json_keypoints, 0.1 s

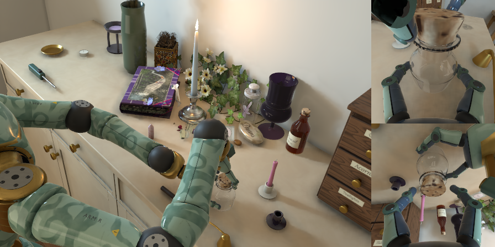R 461 -317 892, 37 -3 -93, 10 100 0, 48, tips 0 -30 96, 0 29 97. L 460 -315 830, 39 -87 -31, -91 -41 0, 59, tips 0 35 96, 0 -35 97. Camera -20 -656 1486, 56 56 -61, 73 -68 5
{"right": {"points": [415.7, -313.2, 1002.9, 457.2, -351.1, 891.7, 463.9, -283.6, 891.8], "thumb": [0.0, -29.5, 96.2], "index": [0.0, 29.2, 96.7]}, "left": {"points": [414.1, -211.1, 867.5, 424.5, -331.3, 830.4, 496.5, -299.3, 830.5], "thumb": [0.0, 35.0, 96.5], "index": [0.0, -34.7, 96.8]}}

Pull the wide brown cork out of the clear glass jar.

{"right": {"points": [415.9, -313.2, 1003.1, 457.3, -351.4, 891.8, 464.1, -283.5, 892.0], "thumb": [0.0, -29.5, 96.5], "index": [0.0, 29.6, 96.5]}, "left": {"points": [414.1, -211.0, 867.5, 433.7, -327.2, 830.3, 487.4, -303.3, 830.4], "thumb": [0.0, 6.2, 90.4], "index": [0.0, 7.3, 83.1]}}
